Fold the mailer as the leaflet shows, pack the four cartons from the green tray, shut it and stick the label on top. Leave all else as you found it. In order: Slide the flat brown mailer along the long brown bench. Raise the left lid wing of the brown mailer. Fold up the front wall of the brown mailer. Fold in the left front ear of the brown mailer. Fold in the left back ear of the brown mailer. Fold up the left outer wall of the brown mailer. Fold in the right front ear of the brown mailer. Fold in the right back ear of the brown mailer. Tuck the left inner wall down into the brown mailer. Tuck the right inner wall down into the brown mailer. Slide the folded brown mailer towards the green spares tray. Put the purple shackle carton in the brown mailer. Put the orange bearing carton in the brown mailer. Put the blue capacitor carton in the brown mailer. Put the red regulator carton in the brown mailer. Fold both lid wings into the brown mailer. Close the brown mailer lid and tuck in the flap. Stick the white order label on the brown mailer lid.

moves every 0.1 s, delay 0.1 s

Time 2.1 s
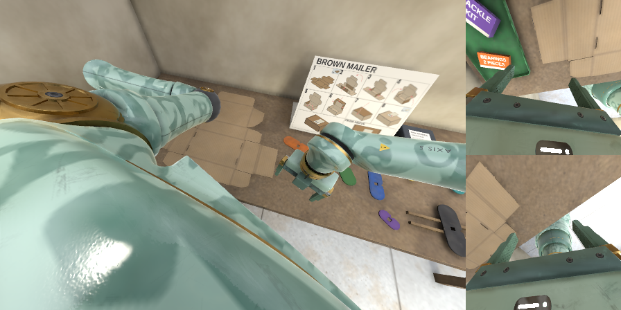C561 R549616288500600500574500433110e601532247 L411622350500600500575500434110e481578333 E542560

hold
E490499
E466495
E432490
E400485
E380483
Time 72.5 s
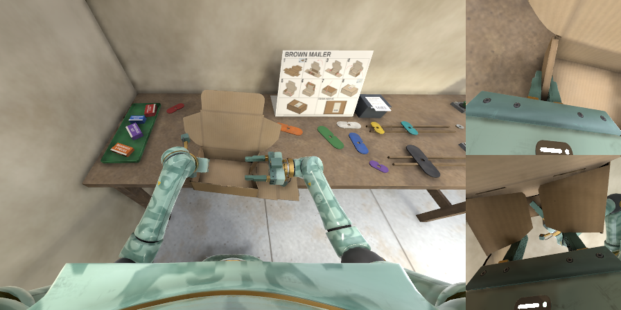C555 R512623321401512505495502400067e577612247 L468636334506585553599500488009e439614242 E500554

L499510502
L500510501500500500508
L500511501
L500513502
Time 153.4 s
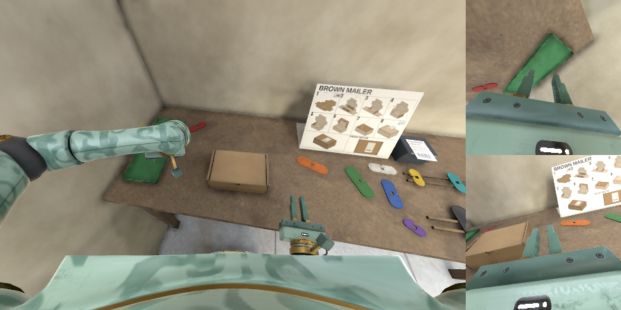C555 R553623294515509599599499485017e603597205 L433620331448582525417459463036e394562289 E500554

B506462473
B507457470
B508452466
B508448463
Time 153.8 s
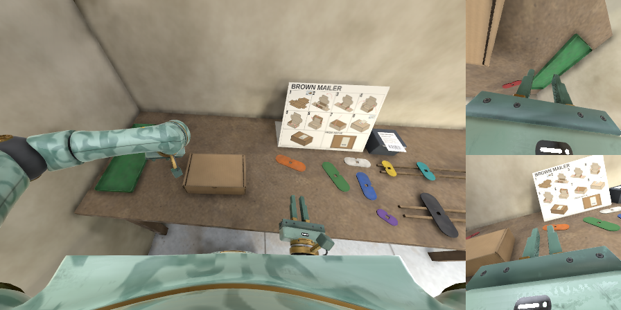C555 R553623294515509599599499485017e602597205 L433620331448582525417458463036e393562288 E500554

B508444460
B509439457
B509437455
B510435454
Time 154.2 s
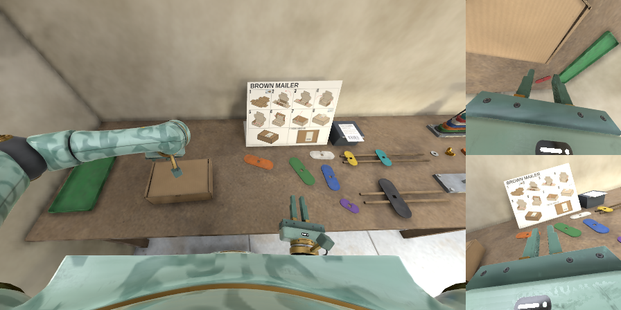C555 R553623294515509599599499485017e601597205 L433620331448582525417458463036e391562288 E500554

B510433453
B510432453
B510431452
B510432452
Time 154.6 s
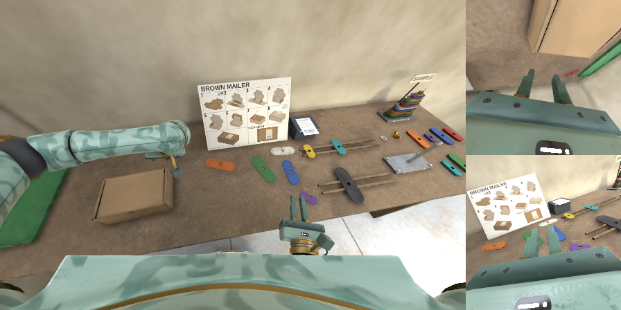C555 R553623294515509599599499485017e604597204 L433620330448582525417458463036e396562290 E500554

B510433452
B509435453
B509438456
B509440458
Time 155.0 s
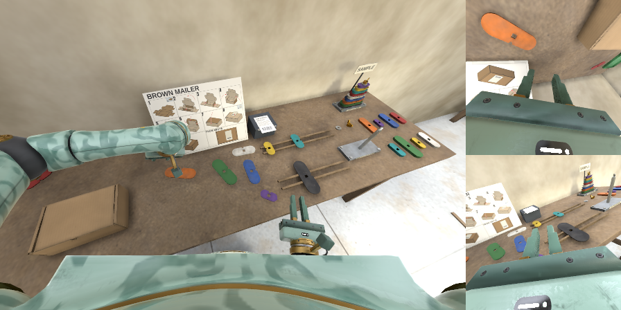C555 R553623294515509599599499485017e601597205 L433620330448582525417458464036e391562287 E500554

B509444461
B508448463
B507452466
B507458470
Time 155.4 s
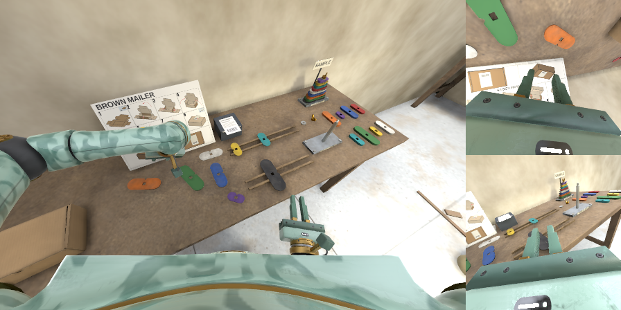C555 R553623294515509599599499485017e602597205 L433620330448582525417458463036e392562288 E500554

B506463474
B505469478
B504475483
B504482487
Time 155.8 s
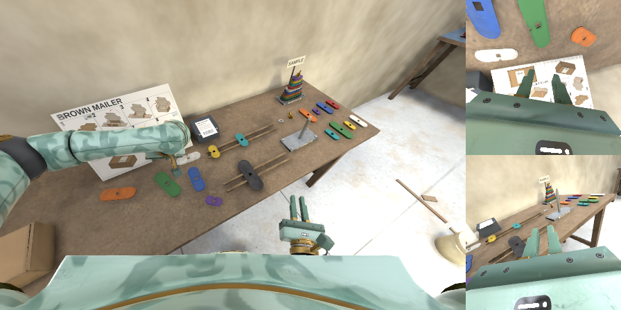C555 R553623294515509599599500485017e603597205 L433620330448582525417458463036e394562289 E500554

B502489492
B501495496
hold
hold
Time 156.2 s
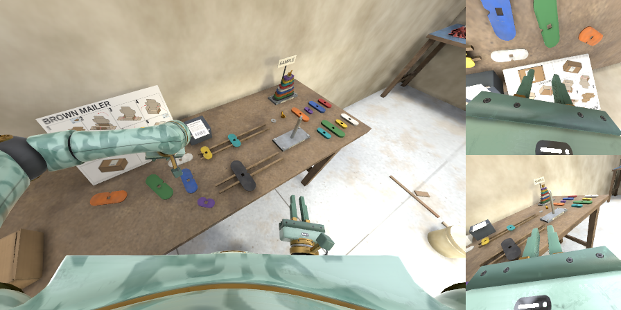C555 R553623294515509599599500485017e604597204 L433620330448582525417458463036e395562290 E500554

hold
hold
L510498508499509508500
L519498516499518516500
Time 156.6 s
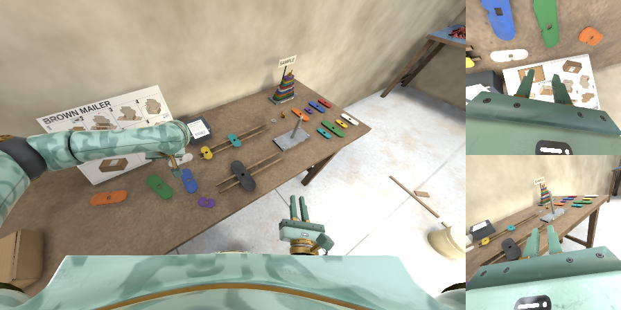C555 R553623294515509599599499485017e604597204 L433620331448581526417458464036e396562290 E500554

L525497521499523519500
L525496521499523519500e533498519
L524496520499523520500e532497517
L524497520499523520500e530501512
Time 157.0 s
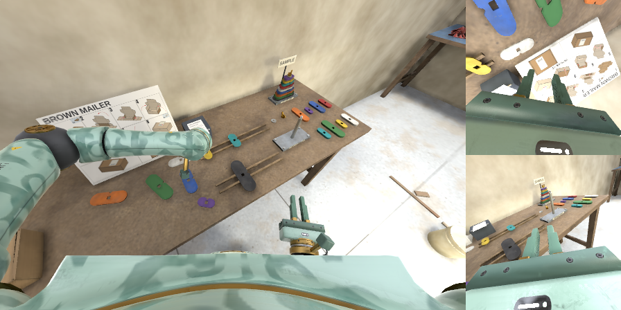C555 R553623294515509599599499485017e604597204 L443619339438566543425435491036e408563297 E500554

L524499519499523519500
L524501519499523519500
L527506520499523518500
L531511523499522518500
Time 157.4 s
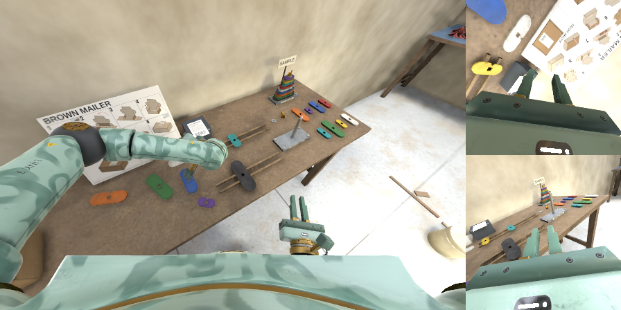C555 R553623294515509599599499485017e604597204 L453619348439549562447416514036e420564301 E500554

L535522526499522518500
L536533529498521517500
L524538534498517513500
L509536535499511507500
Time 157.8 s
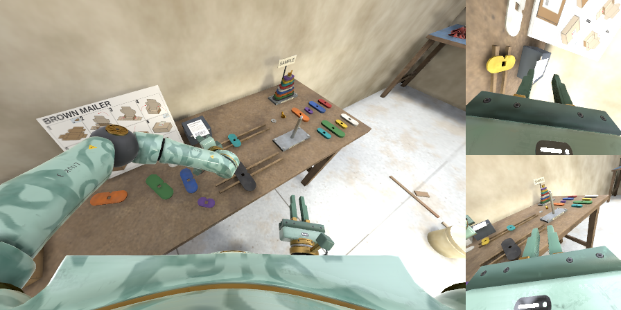C555 R553623294515509598599499485017e604597204 L465628357447537576473407527036e435568303 E500554

L500523524500506502500
hold
L500502500
hold
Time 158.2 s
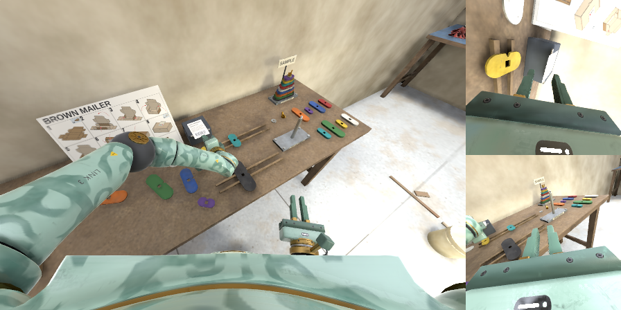C555 R553623294515509599599499485017e604597204 L468637367453534581483406529036e444571301 E500554

L499501502499500500492
L494502516
L490503530500500500494e505505497
L488501530e503506497
